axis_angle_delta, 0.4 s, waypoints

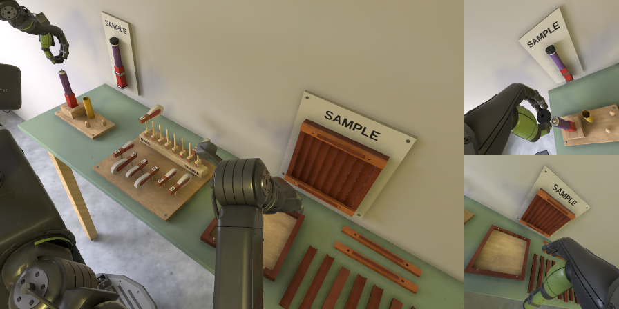R 402 -335 258, 1 -1 -100, 100 0 1, 96, tips 15 -12 123, 21 106 124, 4 106 125, -13 107 122, -28 104 102. L 328 540 236, 0 0 -100, -87 -49 0, 24, tips 15 -26 124, 24 -64 125, 6 -66 125, -10 -43 56, -22 -42 51. Base. Camera 83 -521 772, 53 48 -70, 74 -67 9

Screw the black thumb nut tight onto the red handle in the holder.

right position: 0.0 -0.1 0.0; thumb: 0.0 0.0 0.0
left position: 0.0 0.0 -0.5; rotation: 0.00 0.01 1.00 31.4; gripper: 0.9; thumb: 0.1 -1.3 -0.3; index: -0.1 0.7 -0.2; middle: 0.0 0.6 -0.2; ring: 0.0 0.0 0.0; little: 0.1 0.1 0.0
base: 0.0 0.0 0.0
